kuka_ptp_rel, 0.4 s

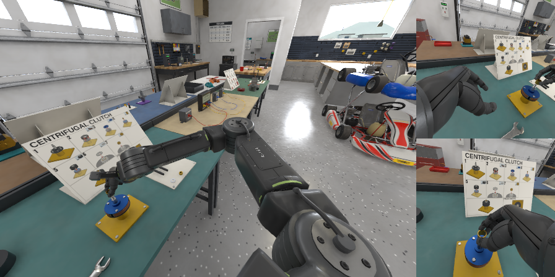R joints 92 37 -95 112 49 -58 107, 547 -8 152, 7 52 -85, 99 -14 0, 12, tips 12 25 104, 20 50 106, 5 50 105, -8 34 52, -17 32 46. L joints 66 97 -68 139 68 -31 88, 432 232 202, 20 -72 -67, -97 -26 -1, 18, tips 13 -18 105, 12 -61 106, 5 -37 62, -8 -33 55, -18 -33 50. Torso joints 653. Base. Camera 120 -58 544, 63 -56 -54, -66 -75 0

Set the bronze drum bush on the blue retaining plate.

R: PTP_REL {A1 -2.54, A2 1.31, A3 0.34, A4 0.62, A5 -4.04, A6 2.89, A7 2.25}
R: GRIP(0.0)
